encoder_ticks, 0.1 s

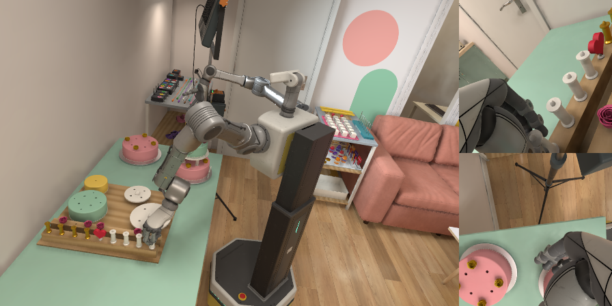R joints 88 36 -67 63 -71 75 -42, 703 72 340, 7 91 -41, -3 -41 -91, 104, tips 9 -10 133, 25 112 135, 6 113 135, -11 113 131. L joints 37 130 -103 124 -142 47 -35, 98 692 95, 0 4 -100, 18 -98 -4, 11, tips 16 -34 134, 26 -61 135, 7 -62 135, -11 -43 71. Torso joints 731. Base. Camera -629 1175 1027, 56 -66 -50, -70 -70 15
3047,2452,1286,2767,1241,2899,1570,104,9,-10,133,25,112,135,6,113,135,-11,113,131,2466,3522,872,3464,428,2579,1649,11,16,-34,134,26,-61,135,7,-62,135,-11,-43,71,731,0,0,2048

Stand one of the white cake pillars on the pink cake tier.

3047,2452,1286,2767,1241,2899,1570,104,9,-10,133,25,112,135,7,113,135,-11,113,131,2466,3524,873,3465,429,2578,1648,0,17,-45,132,25,-56,134,7,-60,133,-11,-43,68,731,0,0,2048
